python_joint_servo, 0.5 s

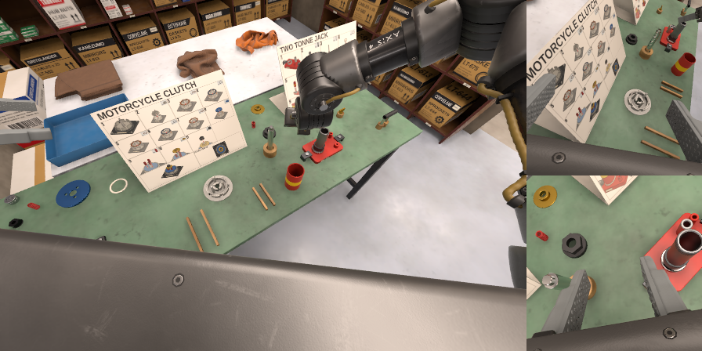R joints 109 1 -127 105 -56 -29 9, 605 -60 204, 64 2 -77, 4 -100 0, 51. L joints 62 121 -65 126 -23 33 -94, 361 486 392, 65 -55 -53, -62 -78 5, 110. Torso joints 742. Base. Camera 117 8 671, 51 5 -86, 11 -99 0
right.servo_j([1.900, 0.024, -2.223, 1.825, -0.983, -0.513, 0.163])
right.gripper.move(0.051)
left.servo_j([1.077, 2.109, -1.140, 2.191, -0.394, 0.573, -1.635])
left.gripper.move(0.110)
torso.move(0.742)
base.move(0.000, 0.000, 0.000)

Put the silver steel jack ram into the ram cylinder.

right.servo_j([1.776, 0.357, -2.275, 1.799, -0.113, -0.328, -1.193])
left.servo_j([1.078, 2.108, -1.138, 2.190, -0.396, 0.573, -1.634])
